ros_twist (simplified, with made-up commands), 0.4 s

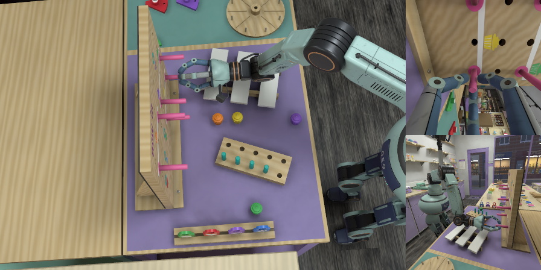R 671 -327 119, 100 0 -3, 3 -50 87, 19, tips 0 -18 145, 14 9 145, -16 9 145. Base. Camera 573 342 1368, 3 -35 -94, -100 6 -6

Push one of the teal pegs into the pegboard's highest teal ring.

twist: {linear: {x: -0.019, y: 0.000, z: 0.000}, angular: {x: 0.00, y: 0.00, z: 0.00}}
gripper: {position: 0.026}
thumb: {thumb_x: 0.000, thumb_y: -0.005, thumb_z: 0.002}
index: {index_x: 0.003, index_y: 0.002, index_z: 0.002}
middle: {middle_x: -0.002, middle_y: 0.003, middle_z: 0.001}
cmd_vel: {linear: {x: 0.000, y: 0.000}, angular: {z: 0.000}}
